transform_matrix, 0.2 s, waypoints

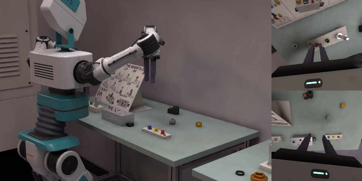R 401 -293 1064, 0 0 -100, -30 -95 0, 52. L 372 209 885, 0 0 -100, -39 -92 0, 22. Base. Camera -1121 -1632 1462, 71 67 -22, 69 -73 0
right matrix: 0.953 -0.304 0.001 0.401 -0.304 -0.953 0.000 -0.293 0.001 0.000 -1.000 1.064; gripper: 0.052
left matrix: 0.922 -0.388 0.002 0.372 -0.388 -0.922 0.001 0.209 0.001 -0.001 -1.000 0.885; gripper: 0.022
base: 0.000 0.000 0.000

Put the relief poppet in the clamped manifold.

left matrix: 0.922 -0.388 0.002 0.372 -0.388 -0.922 0.000 0.209 0.002 -0.001 -1.000 0.885; gripper: 0.000
